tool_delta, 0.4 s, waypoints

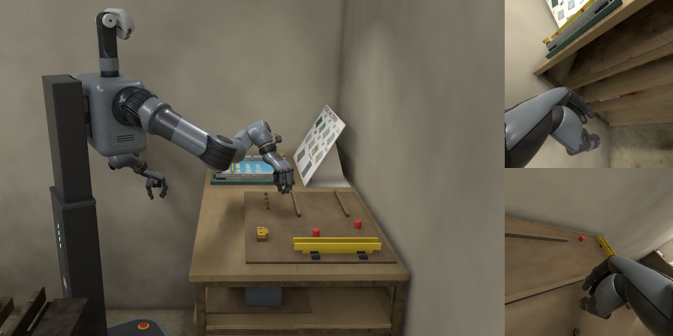R 116 628 1681, 2 100 -1, 64 -2 -77, 12, tips 17 33 123, 25 61 125, 6 61 125, -13 40 67. L -411 810 2066, 1 100 0, -86 1 -52, 30, tips 17 -24 124, 26 -70 125, 6 -70 125, -13 -41 66. Base. Camera 1597, 0 31 95, 100 -1 0

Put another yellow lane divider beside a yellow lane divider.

R462642504500499534499t500500500i500500500m500500500r500500500 L500500500500500500501t500500500i500500500m500500500r500500499 B500500500
